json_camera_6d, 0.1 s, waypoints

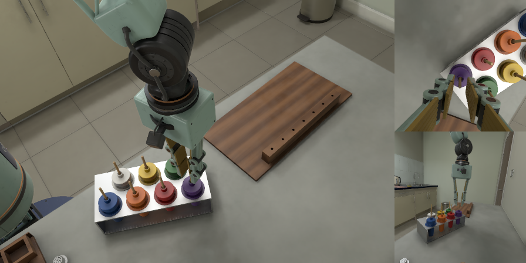R -18 84 774, 10 61 79, -82 -40 41, 24. Base. Camera 1633, -9 -61 -79
{"arm": {"position": [-0.018, 0.084, 0.774], "rotation": [-0.562, 0.685, -0.464, -0.822, -0.397, 0.408], "gripper": 0.024}, "base": [0.000, 0.000, 0.000]}

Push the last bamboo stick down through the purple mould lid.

{"arm": {"position": [-0.022, 0.058, 0.740], "rotation": [-0.557, 0.686, -0.469, -0.826, -0.397, 0.401], "gripper": 0.064}, "base": [0.000, 0.000, 0.000]}
